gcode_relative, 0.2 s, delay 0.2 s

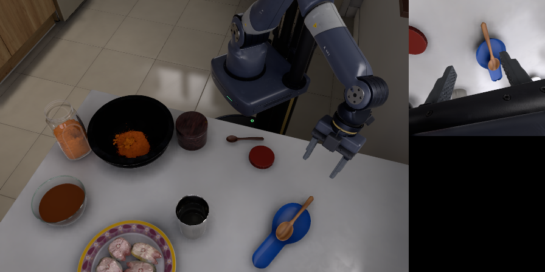R 185 534 160, 29 10 -95, -30 95 0, 70. Camera 680 793 909, -29 -51 -81, -88 48 2

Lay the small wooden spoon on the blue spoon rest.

M2
